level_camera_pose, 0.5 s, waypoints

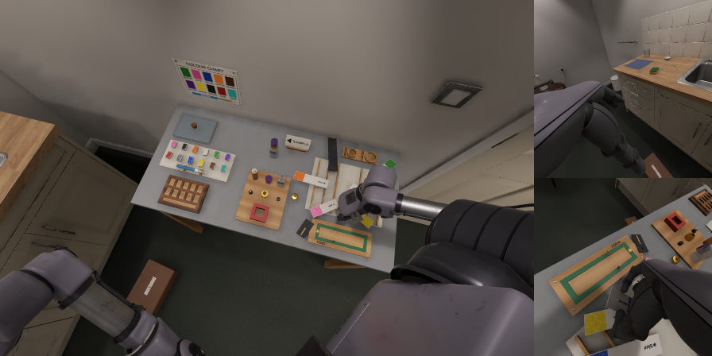R 313 833 182, 46 88 -10, -88 45 -12, 18, tips 15 23 109, 23 68 109, 5 45 63, -12 43 55, -28 40 50. L -526 552 -87, -38 91 18, 61 10 79, 96, tips 15 12 123, 26 -105 124, 5 -106 125, -16 -106 122, -40 -102 103. Base. Camera 887, 0 93 36, 100 0 0
R578708296546588490412545488018t500500500i500500500m500500500r500500500l500500500 L369638228462591518561510579096t500500500i500500500m500500500r500500500l500500500 B500500500

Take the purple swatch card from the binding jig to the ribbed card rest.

R580708311553581474436558549003t502511496i499490496
